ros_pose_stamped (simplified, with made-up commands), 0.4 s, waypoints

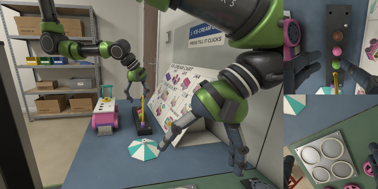R 553 -342 118, -17 5 -98, 93 -33 -18, 126, tips 0 -75 146, 12 74 147, -12 74 147. L 478 53 111, -1 1 -100, 100 -7 -1, 32, tips 0 25 145, 12 -24 147, -12 -24 146. Base. Camera 399 -541 313, 17 94 -29, 99 -17 1
right_pose: {position: {x: 0.5530, y: -0.3423, z: 0.1185}, orientation: {x: -0.814, y: -0.574, z: 0.055, w: 0.069}}
right_gripper: {position: 0.1261}
right_thumb: {thumb_x: 0.0000, thumb_y: -0.0749, thumb_z: 0.1456}
right_index: {index_x: 0.0115, index_y: 0.0736, index_z: 0.1467}
right_middle: {middle_x: -0.0115, middle_y: 0.0736, middle_z: 0.1467}
left_pose: {position: {x: 0.4780, y: 0.0525, z: 0.1106}, orientation: {x: -0.732, y: -0.681, z: 0.001, w: 0.007}}
left_gripper: {position: 0.0323}
left_thumb: {thumb_x: 0.0000, thumb_y: 0.0250, thumb_z: 0.1452}
left_index: {index_x: 0.0115, index_y: -0.0245, index_z: 0.1467}
left_middle: {middle_x: -0.0115, middle_y: -0.0244, middle_z: 0.1463}
base: {forward: 0.0000, left: 0.0000, turn_left: 0.000}

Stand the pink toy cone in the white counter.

right_pose: {position: {x: 0.5526, y: -0.3423, z: 0.1187}, orientation: {x: -0.815, y: -0.573, z: 0.055, w: 0.068}}
left_pose: {position: {x: 0.4957, y: 0.0492, z: 0.0928}, orientation: {x: -0.735, y: -0.678, z: -0.001, w: 0.002}}
left_gripper: {position: 0.0322}
left_thumb: {thumb_x: 0.0000, thumb_y: 0.0249, thumb_z: 0.1453}
left_index: {index_x: 0.0115, index_y: -0.0249, index_z: 0.1470}
left_middle: {middle_x: -0.0115, middle_y: -0.0251, middle_z: 0.1464}
base: {forward: 0.0000, left: -0.0002, turn_left: 0.000}
